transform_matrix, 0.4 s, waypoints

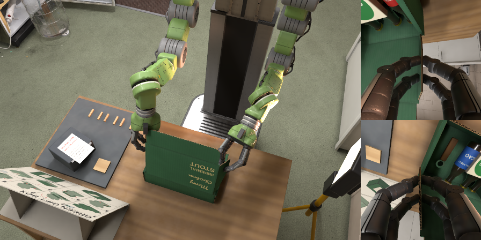R 612 -147 943, 22 1 -98, -39 92 -8, 0, tips 18 -7 146, 18 5 146, -18 5 145, -18 -7 146. L 594 127 929, 85 -20 -49, 27 96 7, 0, tips 18 7 146, 18 -5 145, -18 -7 147, -18 6 146. Base. Camera 1089 161 1910, -52 -20 -83, -35 94 -1
right matrix: -0.893 -0.393 0.219 0.612 -0.401 0.916 0.009 -0.147 -0.204 -0.080 -0.976 0.943; gripper: 0.000; thumb: 0.018 -0.007 0.146; index: 0.018 0.005 0.146; middle: -0.018 0.005 0.145; ring: -0.018 -0.007 0.146
left matrix: -0.454 0.267 0.850 0.594 0.189 0.961 -0.202 0.127 -0.871 0.069 -0.487 0.929; gripper: 0.000; thumb: 0.018 0.007 0.146; index: 0.018 -0.005 0.145; middle: -0.018 -0.007 0.147; ring: -0.018 0.006 0.146
base: 0.000 0.000 0.000

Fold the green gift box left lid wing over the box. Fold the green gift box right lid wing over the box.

right matrix: -0.932 -0.005 0.362 0.595 0.000 1.000 0.015 -0.133 -0.362 0.014 -0.932 0.931; gripper: 0.001; thumb: 0.018 0.017 0.130; index: 0.018 -0.031 0.120; middle: -0.018 -0.029 0.121; ring: -0.018 0.028 0.121
left matrix: -0.334 -0.058 0.941 0.580 -0.037 0.998 0.048 0.112 -0.942 -0.019 -0.335 0.916; thumb: 0.019 -0.019 0.130; index: 0.018 0.027 0.122; middle: -0.018 0.032 0.120; ring: -0.018 -0.029 0.120
